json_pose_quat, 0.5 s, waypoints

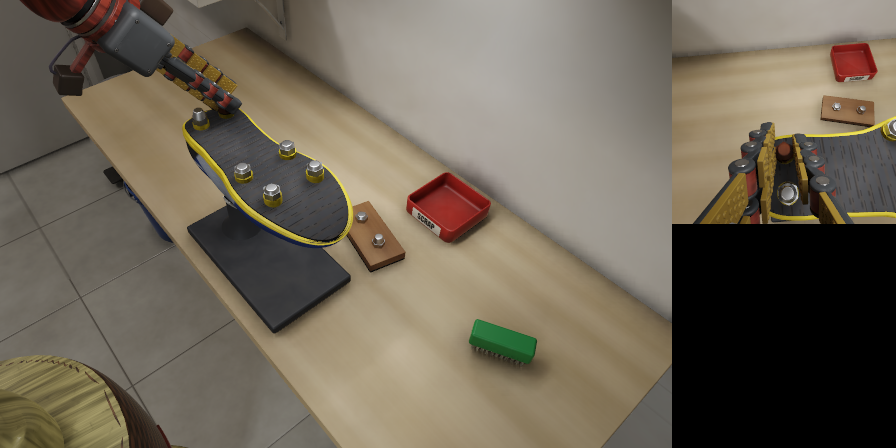R 465 147 245, 60 2 -80, 1 -100 -1, 17. Camera 255 -394 632, 39 54 -75, 81 -59 -1
{"arm": {"position": [0.465, 0.147, 0.245], "rotation": [0.008, -0.949, -0.005, -0.315], "gripper": 0.017}}

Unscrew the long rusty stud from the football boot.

{"arm": {"position": [0.463, 0.146, 0.245], "rotation": [0.023, -0.947, -0.079, -0.311], "gripper": 0.032}}
